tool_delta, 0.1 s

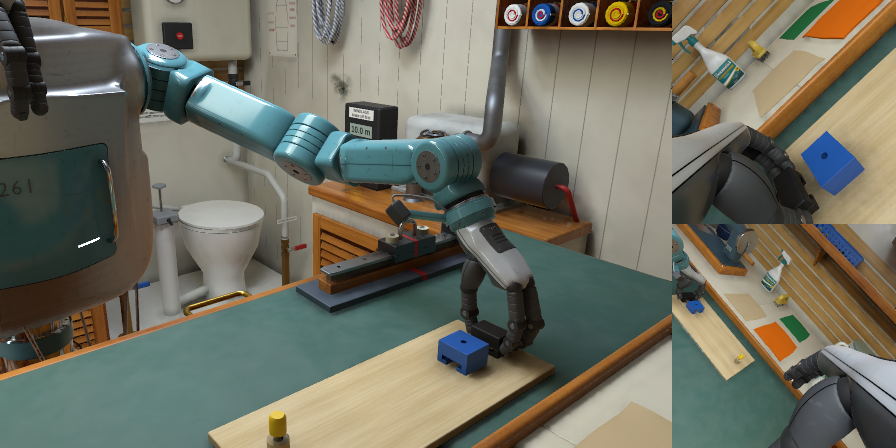R -307 66 550, 0 100 0, 75 0 -66, 96, tips 15 -12 123, 21 106 124, 4 106 125. L 197 360 639, 0 100 0, -63 0 78, 41, tips 15 -17 125, 24 -73 126, 7 -73 126. Camera 391, 0 32 95, 100 -1 0

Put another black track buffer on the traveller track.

R500500500500500500500 L500500487500500500484t501484497i499507498m499507497
